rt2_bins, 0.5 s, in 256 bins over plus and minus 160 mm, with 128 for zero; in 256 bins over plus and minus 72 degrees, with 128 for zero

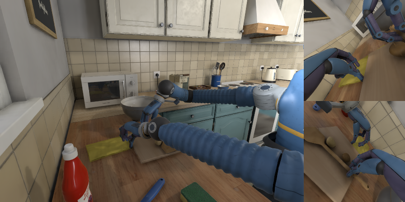R 698 -406 40, 0 -2 -100, 98 18 0, 9, tips 15 35 144, 23 59 142, 6 58 142, -11 56 137. L 848 -332 33, 25 -43 -87, -44 75 -49, 30, tips 14 -19 144, 24 -64 142, 6 -64 142, -8 -32 71. Camera 961 269 416, -35 -89 -29, -93 37 -1

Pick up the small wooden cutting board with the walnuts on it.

0 107 125 128 128 128 133 255 128 128 128 128 128 128 128 128 128 128 128 128 96 126 128 128 128 128 190 128 128 128 128 128 128 128 128 128 128 128 128
